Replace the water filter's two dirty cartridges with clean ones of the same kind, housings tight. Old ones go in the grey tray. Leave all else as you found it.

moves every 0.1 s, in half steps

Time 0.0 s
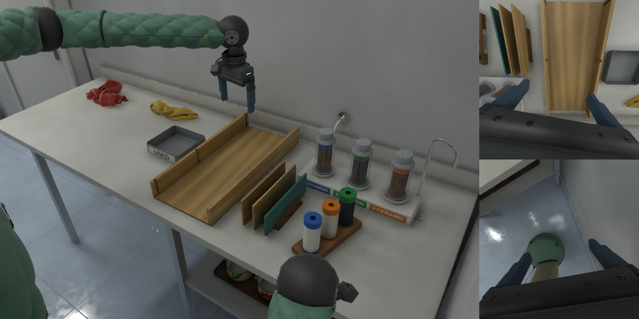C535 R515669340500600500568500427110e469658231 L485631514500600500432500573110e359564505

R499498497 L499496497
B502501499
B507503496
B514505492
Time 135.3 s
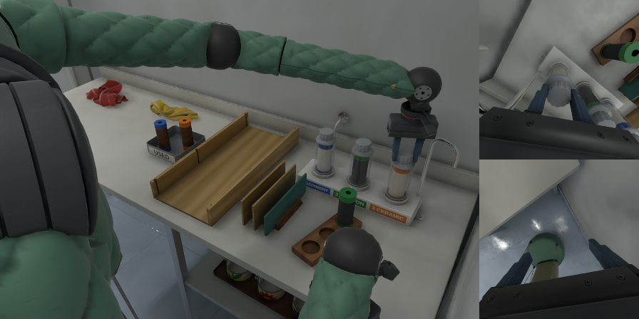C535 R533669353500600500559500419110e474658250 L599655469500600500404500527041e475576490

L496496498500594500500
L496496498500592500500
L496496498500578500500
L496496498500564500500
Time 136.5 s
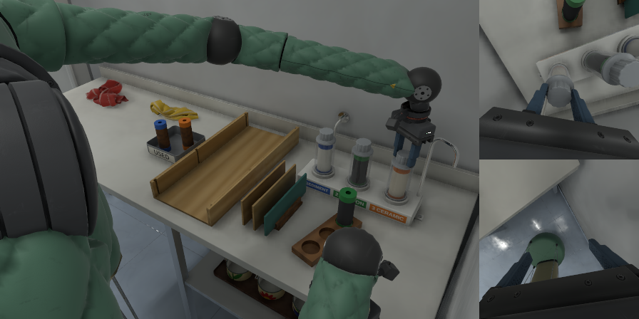C535 R533669353500600500559500419110e474658250 L598655469500600500463500593053e475573490

hold
hold
L496496503500496500500
L496496503500474500500
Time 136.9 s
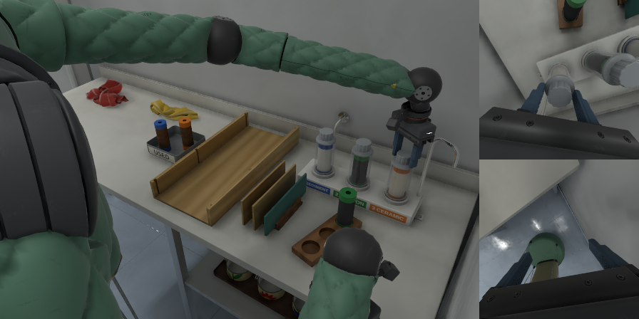C535 R533669352500600500559500419110e474658250 L598655469500600500460500592054e475573490

L497496501500456500500
L498496499500466500500
hold
hold
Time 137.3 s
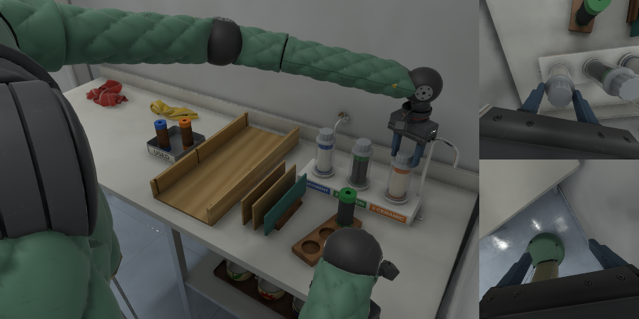C535 R533669353500600500559500419110e474658250 L599655469500600500443500582054e476573490

L496496500500500500460
L495496502500500500460
L496496500501500498460
L498496499499500497460
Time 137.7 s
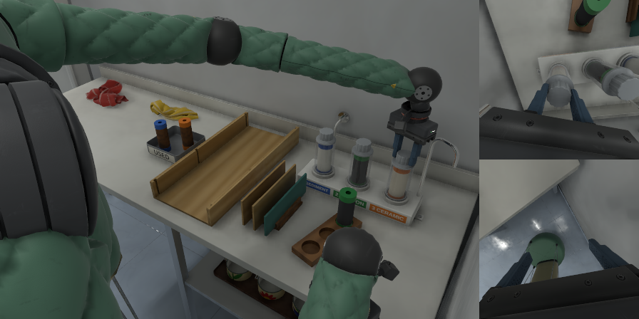C535 R533669353500600500559500419110e474658250 L598655469500600500443500582041e475573490

L498498499498504499500
L498498499500518500500
L498498499500534500500
L498498499500544500500
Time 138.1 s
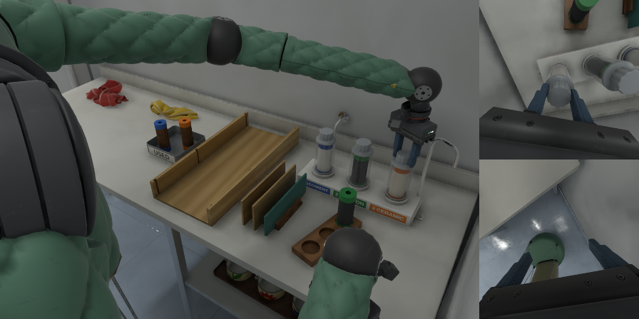C535 R533669353500600500559500419110e474658250 L598655469500600500456500590042e476573490

L498498499500544500500
L496498498498530499500
hold
hold
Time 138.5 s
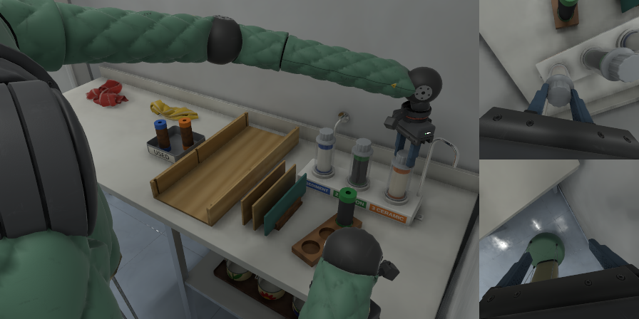C535 R533669353500600500559500419110e474658250 L598655469500600500470500595041e476572490

L496496498500504500525
hold
hold
hold
hold
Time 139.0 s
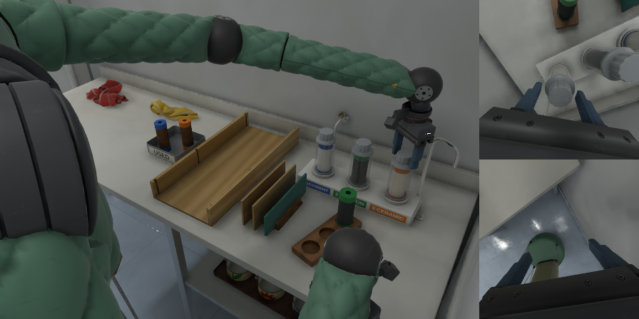C535 R533669352500600500559500419110e474658250 L599655468500600500471500596066e476572490

hold
hold
L497482501
L496464500
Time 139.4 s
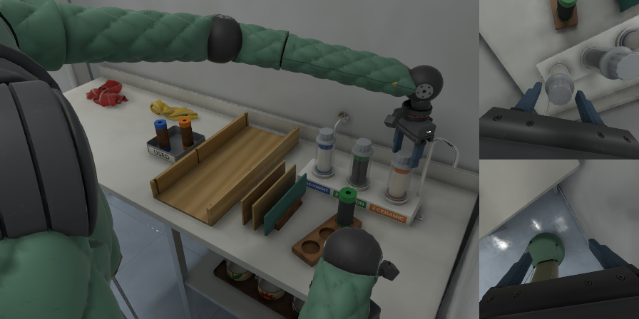C535 R533669353500600500559500419110e474658250 L599652469500600500472500596066e476572490

L496442500
L492430494
L483420477
L468422461
